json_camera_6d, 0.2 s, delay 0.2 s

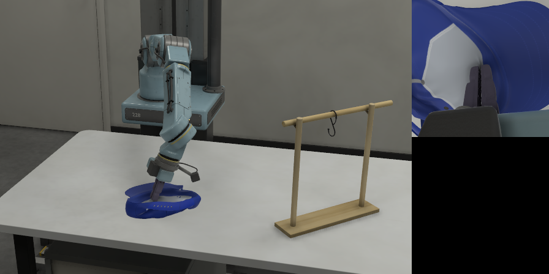R -143 164 1791, -34 92 20, -40 -33 85, 2. Base. Camera 829, 0 -93 -37
{"arm": {"position": [-0.143, 0.164, 1.791], "rotation": [-0.849, -0.215, -0.484, -0.402, -0.333, 0.853], "gripper": 0.002}, "base": [0.000, 0.000, 0.000]}

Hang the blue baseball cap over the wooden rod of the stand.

{"arm": {"position": [-0.145, 0.159, 1.790], "rotation": [-0.850, -0.210, -0.483, -0.400, -0.339, 0.852], "gripper": 0.000}, "base": [0.000, 0.000, 0.000]}
